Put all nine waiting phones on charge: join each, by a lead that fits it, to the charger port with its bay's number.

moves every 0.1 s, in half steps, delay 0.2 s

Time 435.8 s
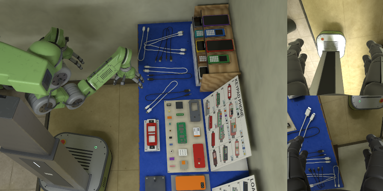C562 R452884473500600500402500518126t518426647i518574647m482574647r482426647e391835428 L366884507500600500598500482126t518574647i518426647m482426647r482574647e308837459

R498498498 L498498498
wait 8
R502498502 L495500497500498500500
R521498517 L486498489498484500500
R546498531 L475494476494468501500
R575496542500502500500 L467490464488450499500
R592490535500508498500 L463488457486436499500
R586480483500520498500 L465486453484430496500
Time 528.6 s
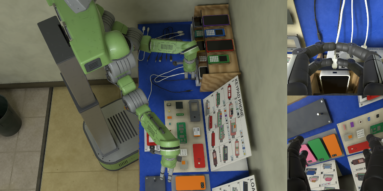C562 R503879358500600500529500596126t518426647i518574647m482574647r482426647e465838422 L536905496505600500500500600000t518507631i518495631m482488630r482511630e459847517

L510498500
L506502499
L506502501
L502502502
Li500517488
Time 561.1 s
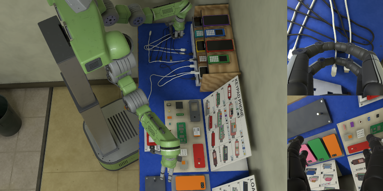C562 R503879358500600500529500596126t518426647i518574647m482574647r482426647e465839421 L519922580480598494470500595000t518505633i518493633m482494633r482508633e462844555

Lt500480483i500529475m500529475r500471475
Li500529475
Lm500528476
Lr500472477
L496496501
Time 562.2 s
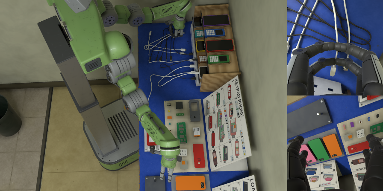C562 R503879358500600500529500596126t518426647i518574647m482574647r482426647e465839421 L519921580479598493470500595000t518504632i518494632m482495632r482507631e462844555

hold
hold
hold
hold
hold
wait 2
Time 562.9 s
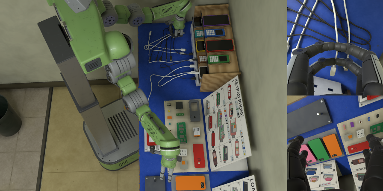C562 R503879358500600500529500596126t518426647i518574647m482574647r482426647e465839421 L519921580480598493470500595000t518504632i518494632m482495632r482507631e462844555

hold
hold
hold
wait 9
L484470496500510500500
L471440493500522500500
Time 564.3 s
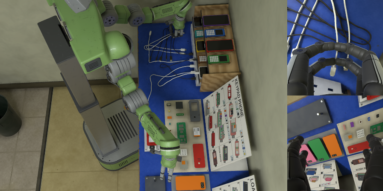C562 R503879358500600500529500596126t518426647i518574647m482574647r482426647e465839421 L519921580480598493470500595000t518504632i518494632m482495632r482507631e462844555

L458420486500534500500
L448412478500544502500
L437418463500556502500
L431432452499566504500
L429444443499572504500
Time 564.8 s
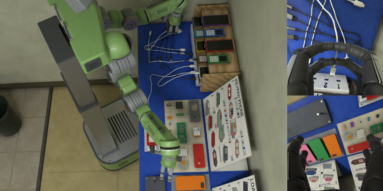C562 R503879358500600500529500596126t518426647i518574647m482574647r482426647e465839421 L509903576480598500499500600000t518504632i518494632m482495631r482507631e448846547

L430454437499574504500
L432468429499574504500
L435482424499574504500r500472476
L438498420499574504500
L441512415499572504500
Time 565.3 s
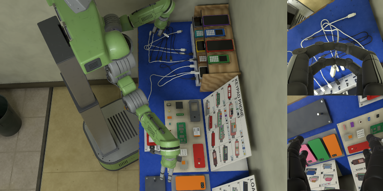C562 R503879358500600500529500596126t518426647i518574647m482574647r482426647e465839421 L491891559485598514562499579000t518504632i518494632m482495631r482507632e424843535

L446524412500568502500
L450532413500566502500
L453546416500560502500
L459560417498552502500
L466572423498542502500
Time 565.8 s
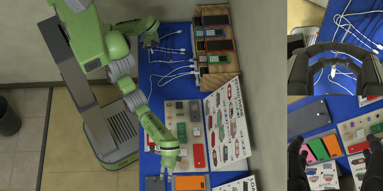C562 R503879358500600500529500596126t518426647i518574647m482574647r482426647e465839421 L478896536495597522597499525000t518504632i518494632m482495631r482507632e404847532

L471580428498534500500
L478586435498528500500
L484586443498520500500
L489572459496512499500
L492552472
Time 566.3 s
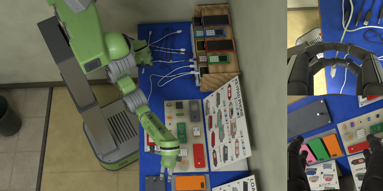C562 R503879358500600500529500596126t518426647i518574647m482574647r482426647e465839421 L470917516502597523600500491000t518504632i518494632m482495631r482507632e400855535

L494540480
L495534485498500500500t500481484r500472477
L496520491t500488489i500521483m500520484r500479484
Lt500501496i500505493m500503494r500495494
Lt500510499i500492498m500491499r500507498
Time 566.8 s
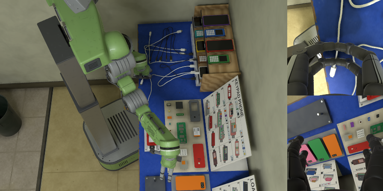C562 R503879358500600500529500596126t518426647i518574647m482574647r482426647e465839421 L469929509503598522599500487000t518504632i518494632m482495631r482507632e401859535

Lt500510500i500490500m500489500r500509499
Lm500489501r500510500
Lm500495501r500505501
Lm500499500r500501500
hold
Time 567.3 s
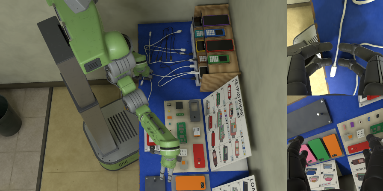C562 R503879358500600500529500596126t518426647i518574647m482574647r482426647e465839421 L469929509503598521599500487013t518515631i518485631m482484631r482516630e401859535

Lr500499500
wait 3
L500500500
hold
L500500502
L500500502
hold
hold
L500480502
L500462502500498500500t500503500i500497500m500498500r500503500
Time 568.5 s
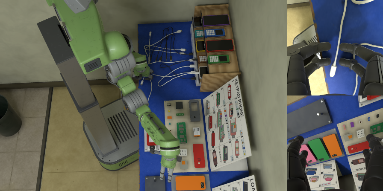C562 R503879358500600500529500596126t518426647i518574647m482574647r482426647e465839421 L469930509503598521599500487015t518515631i518485631m482484631r482516630e401859535

L498458510500488500500t500505500i500495500m500496500r500504500
L497464522498476500500
L495480540498456502500i500498500
Re500502500 L496494552496436501500e495492495
L497500559496426499500
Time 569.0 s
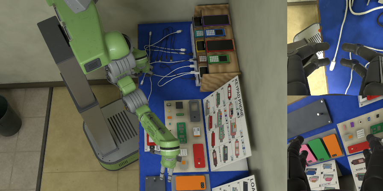C562 R503879358500600500529500596126t518426647i518574647m482574647r482426647e465839421 L469921512500598520600499501024t518520631i518480631m482481631r482519630e400856535

L497502559497426497500
L495502556497426497500
L495500556497426497500
L498500555497426497500
L500500553497426495500
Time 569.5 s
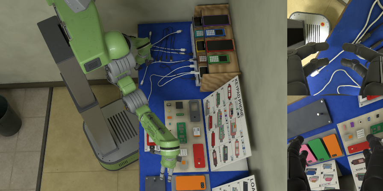C562 R503879358500600500529500596126t518426647i518574647m482574647r482426647e465839421 L468921527490599512577500564024t518520631i518480631m482480631r482520630e398857533

L501502551499426496500
L503500552501426496500
L503500552501426496500
L505500552501426494500
L507500551501426494500
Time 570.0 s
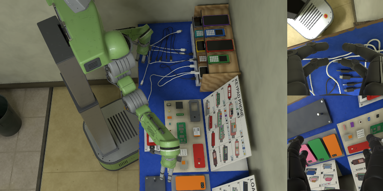C562 R503879358500600500529500596126t518426647i518574647m482574647r482426647e465839421 L468921541489599501516500599024t518520631i518480631m482480631r482520630e399859531

L509502551501426494500
L511502552503426495500
L513500552503426497500
L513500552505428497500
L512500554505426497500
